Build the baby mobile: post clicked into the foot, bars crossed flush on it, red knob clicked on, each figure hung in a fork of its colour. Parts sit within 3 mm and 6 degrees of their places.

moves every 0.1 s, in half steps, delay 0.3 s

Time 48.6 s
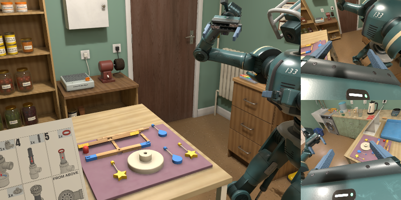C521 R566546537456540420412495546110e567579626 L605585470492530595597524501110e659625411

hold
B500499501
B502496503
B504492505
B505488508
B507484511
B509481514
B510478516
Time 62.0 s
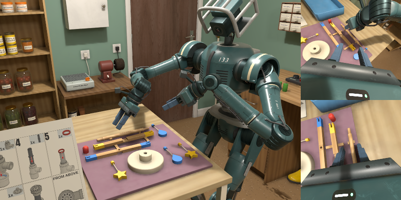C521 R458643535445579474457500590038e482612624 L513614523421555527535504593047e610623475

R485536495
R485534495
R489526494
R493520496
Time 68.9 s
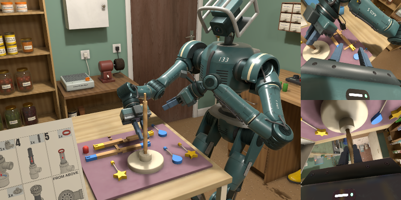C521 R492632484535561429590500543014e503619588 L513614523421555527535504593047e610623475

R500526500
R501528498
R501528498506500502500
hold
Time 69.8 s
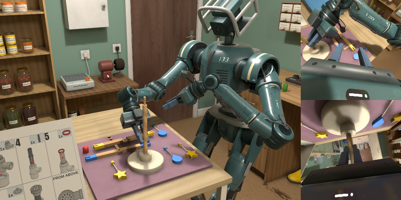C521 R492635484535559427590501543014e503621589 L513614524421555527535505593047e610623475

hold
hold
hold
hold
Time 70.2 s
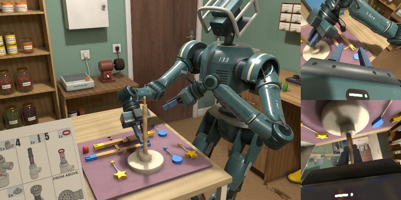C521 R492635484534561429590500543014e503620589 L513614523421555527535504593047e610623475

R500496500
hold
hold
hold
R500498500500500500524
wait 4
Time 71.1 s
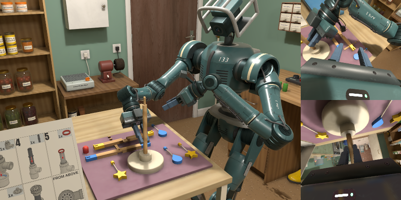C521 R492634484534562429590500544019e503619588 L513614523421555527535504593047e610623475

R500502500
R499502502 L500500500500500500495
R495500509 L500502500499496496500
R489496522500500500504 L499504497501490492500
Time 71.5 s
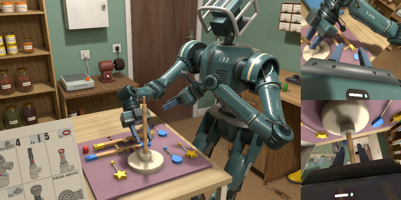C521 R492634484534562429590500544038e503619588 L513614523421555527535504593047e610623475

R480496542501496504500 L499508497500482487500
R470498559505492510500 L497512497499474483500
R462504570509486518500 L494516498500468481500
R458508577511480523500 L491518497502466482500
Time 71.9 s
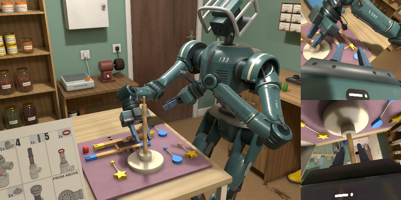C521 R490634487534562429590500544042e501621592 L513614523422559523530503595042e607623475

R455510578513478525500 L483524501502466482500
R455510578512478527500e475496538 L469532504500466481500
R455510580511478529500 L449542508502468482500
R455510580512476527500 L434550510504468482500
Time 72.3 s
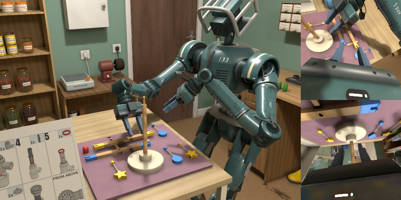C521 R481635503532571438583510554042e494620601 L511618522428569506507499600042e595621478

R453510579514476528500 L424554513504468482500
R453510579514478528500 L421552516504468482500e424480546
R453510579514478528500 L425552517503468484500e428462539
R453510577512478527500 L431550517503470486500e436464540
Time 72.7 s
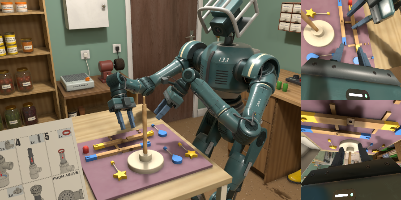C521 R471637520526582450569521569042e488619611 L499628524439579491482498598042e579622487

R455510573512478527500 L447540514501478490500
R458508568511480525500 L465524510500486494500
R468504553509486518500 L484512503501494496500
R480504534507490511500 L494504500
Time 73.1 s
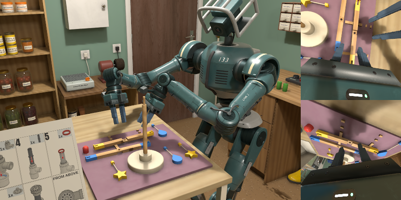C521 R461639538515591461551526582042e484617622 L483639528452585480460500592042e565616496

R491502514
R497500503 L500500500
hold
hold
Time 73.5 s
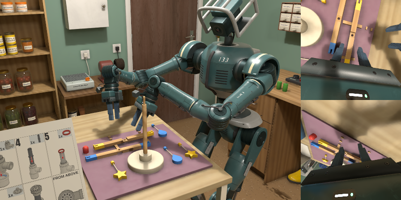C521 R455640548507594468539527588042e483616627 L480642529455587478456500590042e563615498

R500500500499500502500
hold
hold
hold
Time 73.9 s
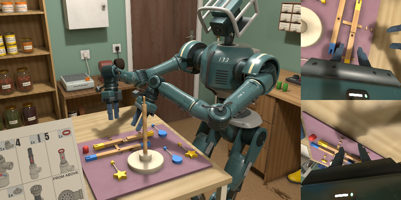C521 R455640548507594468539527588042e483616627 L480642529455587478456500590042e563615498

hold
R500502500
hold
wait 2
L498508499
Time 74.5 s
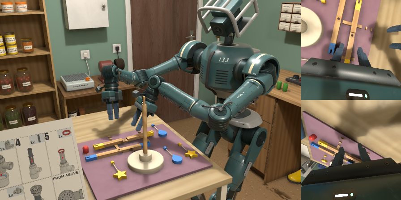C521 R455640548507594468539527588042e483616627 L480642529455587478456500590042e563615498

L494520498
L491532495500498500500
L489538494
L491538497
L492530497
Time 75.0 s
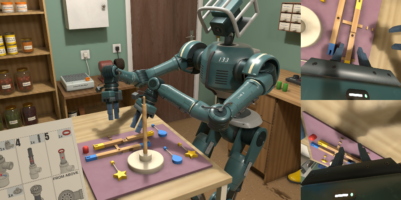C521 R455640548507594468539527588042e483616627 L479646528455587478456500590042e563617499

L494520498
L496512499
hold
hold
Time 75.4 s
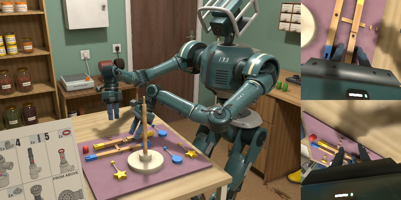C521 R455640548507594468539527588042e483616627 L477652527456587478455500589042e564619500

hold
L500500500500500500460
L500500500500500500460
L500500500500500500462
hold
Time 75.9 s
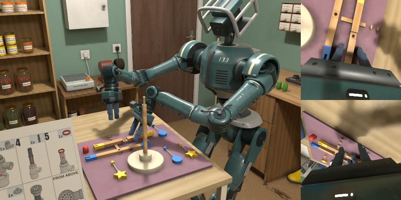C521 R455640548507594468539527588042e483616627 L477653527455587478455500589038e564619500

hold
hold
R497498501501500503500 L500492500
R491492501504496508500 L500478500
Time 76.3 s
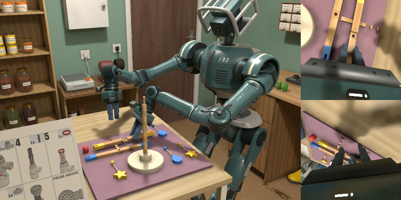C521 R455640548507594468539527588042e483616627 L477653527455587478455500589019e564619500

R483484501506492515500 L501456498501504503500
R476476503508488521500 L503432497503508505500
R475472504510484527500 L504410493502514507500
R480474510513480530500 L508398490504518508500
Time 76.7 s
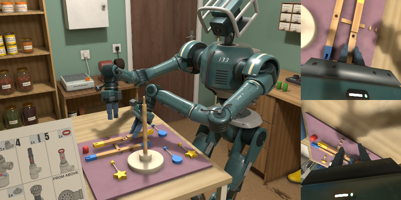C521 R453638548502595470535527590042e482614627 L477648527455586479456499590019e563617499

R489480515513480532500 L511394487507518504500
R498488520513480530500 L511392485508516501500
R503494524514478528500 L509392486507510498500
R501500528512476527500 L503392491506504496500
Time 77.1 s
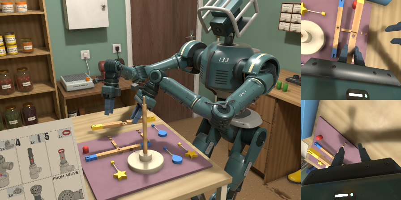C521 R449633550484596478516525596042e481609627 L479627525449585487468494594019e564609493

R497504528513474525500 L497390497500500494500
R489506528515476526500 L491390501496496494500
R489506526515476526500 L489394501492496497500e482402522
R496510526513476523500 L491398497490498499500e496394518
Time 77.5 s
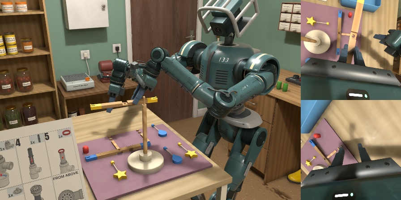C521 R449633556468593483494516599042e480609633 L480603522451587492472492596019e561594493

R499510521511482518500 L494414494491500501500e498414518
R503510516508488513500 L496440494495500503500
R503506509506492508500 L497466495497500501500
hold
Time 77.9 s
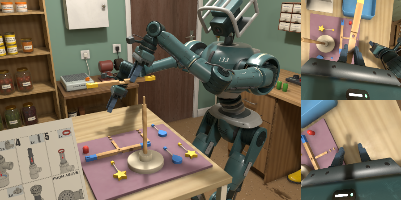C521 R447634561456588486477504597042e480608639 L478583522453587487470498595019e558578497

hold
hold
hold
hold
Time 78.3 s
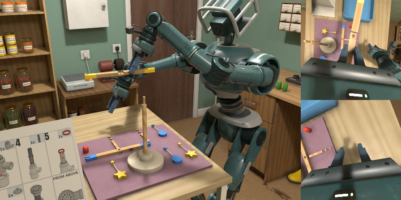C521 R447635562452586486472500596042e480609642 L477577521452587485470500595019e558570499

B501505504
B502512511
B503520518
B503526523
B504530526
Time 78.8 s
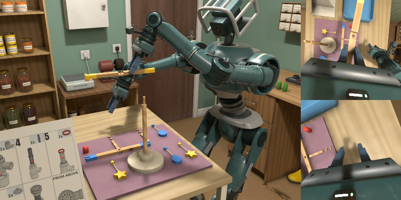C521 R448635560452587486472500596042e480609638 L478577520452587485469500595019e560571497

B504530528
B504529527
B504525523
L499498502 B503519517
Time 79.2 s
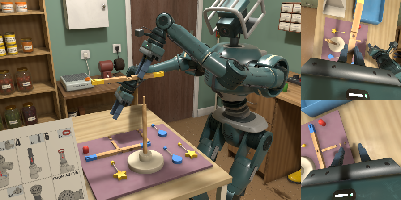C521 R457635539453587482465500594042e483609618 L490577500453587481462500593019e574571483

B502512511
L499498504498500499500
hold
hold
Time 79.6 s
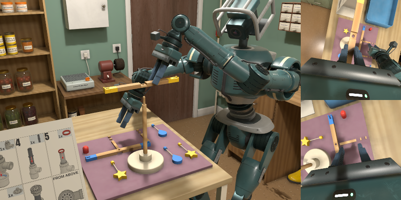C521 R465635522454587480459500591042e486609605 L500577485455587479457499590019e583571475

hold
hold
hold
hold
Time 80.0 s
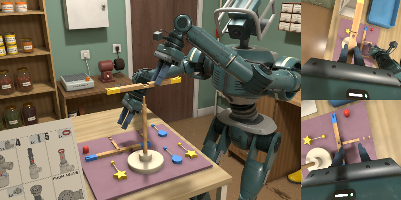C521 R466635520454587479459500591042e486609603 L501577484455587478456500590019e584570474

R510508489 L502510494
R521518475 L506522489
R534528461 L506532489
R544534451 L502536494
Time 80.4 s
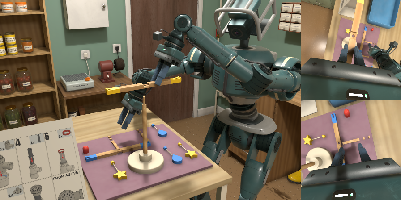C521 R466635520454587479459500591042e486609602 L501577484455587478456500590019e585571474

R539532458 L499530502
R527522471 L497520508
R513510485
hold
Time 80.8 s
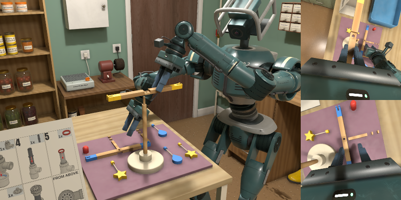C521 R474642511455587479458500591042e489612593 L502584482455587478456500590019e586576471

R500500500500498500500
hold
hold
hold
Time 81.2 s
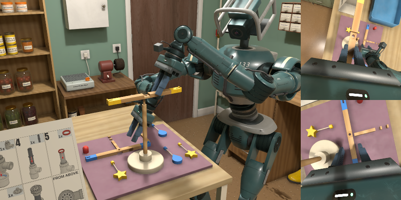C521 R476644508454587479459500591042e490613591 L502586483455587478456500590019e586576471

R498510499 L499498504
R494520498 L497496508
R489532496 L493496515501502498500
R487538496 L492496518
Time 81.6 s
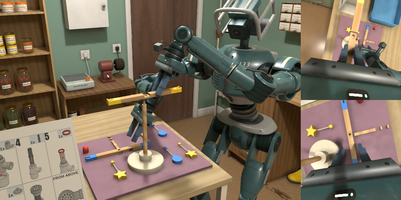C521 R476644508455587479458500591042e490613592 L502585483455587478456500590019e586576471

R487538496 L492500516
R491530497 L496504511
R495520496 L498510506
R496510499 L499516502
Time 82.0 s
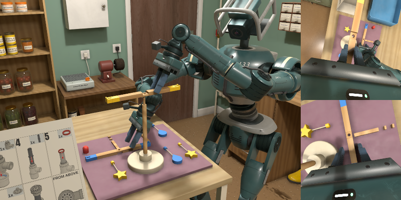C521 R474652507455587479458500591042e491616592 L500585487456587479457500590019e584575473

R498504499 L500522500
R500502500500502500500 L500526500
L501528498
L501526498
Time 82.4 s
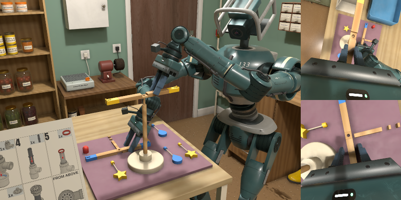C521 R473655507455587479458500591042e491617592 L500588488456587479457500590019e584577473

L500516500
L500508500
L500504500
hold
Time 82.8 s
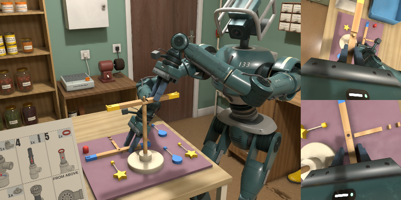C521 R473655507454587479459500591042e491617592 L500593487456587479457500590019e585580472

hold
R498500499500500500460 L500500500500500500524
R498500499500500500460
R500500500500500500460
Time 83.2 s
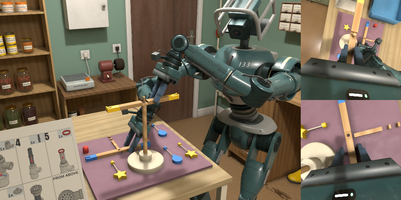C521 R473655507454587479459500591042e491617592 L500594487455587479457500590019e585581471

hold
hold
hold
R500494500 L501494503
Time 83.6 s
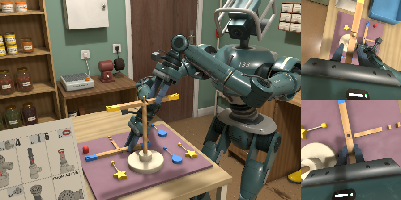C521 R473655507454587479459500591019e491617592 L500594487455587479457500590043e585581471

R500482500 L505484504
R497460501497496501500 L511472504500502500500
R492436504497490501500 L516460501500504500500
R488416504497484503500 L521456494502510501483
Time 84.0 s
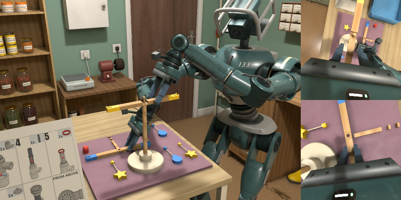C521 R473653507455587479459500591019e491617592 L501592488455587479457500590043e585580471

R484406503494476504500 L523464482501520503500
R481400500492470504500 L525476470501530503500
R480398498492468506500 L524486466503534503500
R483396494492466506500 L524500466501536503500
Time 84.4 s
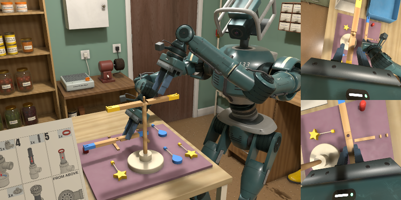C521 R470637508456585471448502585019e488610595 L505584486453587483465499594029e588576469

R485394489490466505500 L524512466499538502500
R488396485492468506500 L525524470500538500500
R491400482494468506500 L525540477500536500500
R496410482496466507500 L523556482499536502500
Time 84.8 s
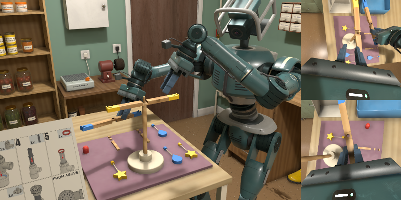C521 R466614506462581455428504569019e485600599 L510583479449586497492498600026e596580462

R499420483497464508500 L521572488498536499500e528560484
R503432484500464506500 L520586496498538499500
R506446483504464508500 L518594502499538502500
R509458484506466506500 L517596506503536503500
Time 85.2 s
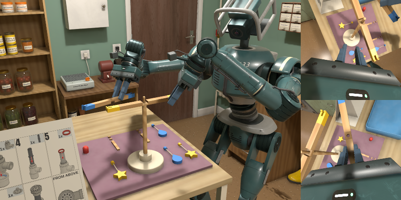C521 R465596503470578445414503551019e484594597 L515593475449585509516499599026e602587458

R514466484506466506500 L515596511503536503500
R514474484505464504500 L511594516503536503500
R517482480506464502500 L508590520503536503500
R519488481508466503500 L508584521503538505500
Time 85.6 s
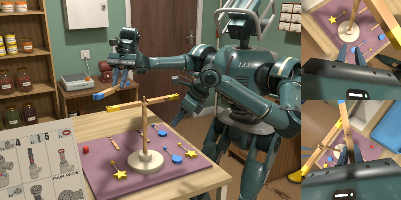C521 R467584499484579441403497523019e486585591 L519616476453585525546499589026e611605456

R521490480508466503500 L504578525501538504500
R523492480508466501500 L501568530499536504500
R523494480509464499500 L496558537497536503500
R524498478507464498500 L494546542494534500500
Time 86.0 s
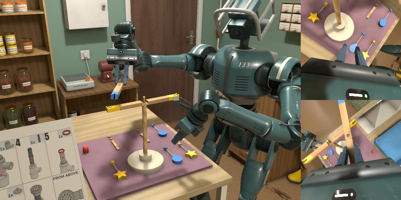C521 R471581495497582442400495499019e487582586 L521632480458583538566499575026e613613457

R524500478507466498500 L490534543490532499500
R524504485507470498500 L489520539488526498500
R526510492505478497500 L491510528491518497500
R524514497503486499500 L494504517494510498500
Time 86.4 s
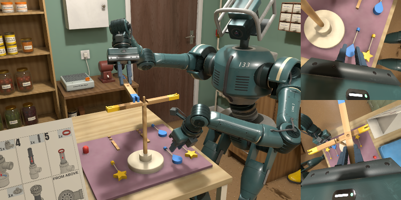C521 R477580490515585450405498469019e493575575 L519645490470584545585503552026e608618462

R518516502502492501500
R511512504
L500500500
hold
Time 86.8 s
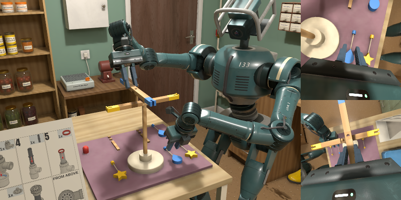C521 R481582489521586454410500457019e494575572 L518647494475587543590504544026e604617463

hold
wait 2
R506502502 L498512506
R511504504 L496524511
R516506508501500498500 L494532519
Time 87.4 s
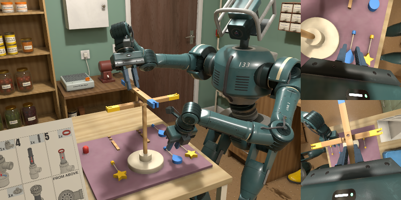C521 R482583489521587455410500457019e494577573 L518647494475587543590504544026e604617463

R520506509 L491534520500502500500
R518506508 L493528515
R513506506 L497516509
R507508504 L499506504
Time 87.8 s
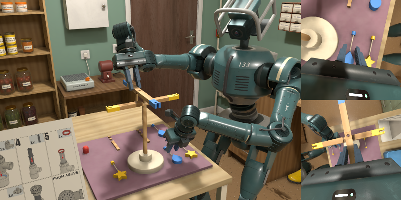C521 R485584490521587455410500457019e493578574 L517651496475587543590504544026e604619465

R502510501
R500514500
R500516500
R500520500
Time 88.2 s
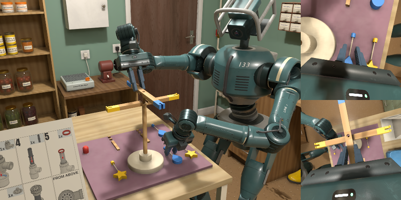C521 R488586492522587455410500457019e491581576 L516655499475587543590504543026e603621466

R500522500
R500522500
R500520500
R500514500
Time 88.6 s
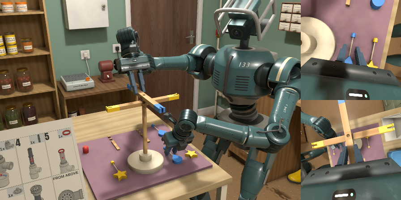C521 R488590492522587455410500457019e491584577 L516655499475587543590504543026e603621466

R500508500
hold
hold
hold
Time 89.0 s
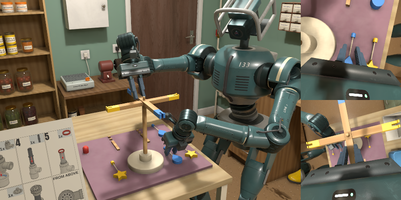C521 R487593492522587455410500457019e490586578 L516655499475587543590504543026e603621466

hold
R500500500500500500524 L500500500500500500474
hold
hold
hold
